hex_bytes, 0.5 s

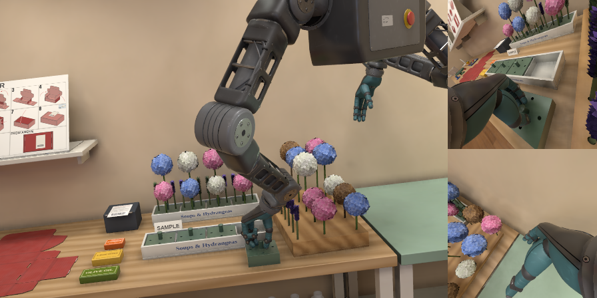R 487 277 1638, -19 84 -52, -20 48 85, 96, tips 15 -12 123, 21 106 124, 4 106 125, -13 107 122. L 45 568 1236, 0 100 0, 80 0 -61, 25, tips 15 -27 125, 23 -66 126, 6 -67 126, -10 -40 66. Base. Camera 617, -2 21 98, 99 11 0

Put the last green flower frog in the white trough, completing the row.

800800800800800800000800800800800800800800800800800800800800800800800800800F037FD77E8057FF88F7FF80088E800800800800800800800
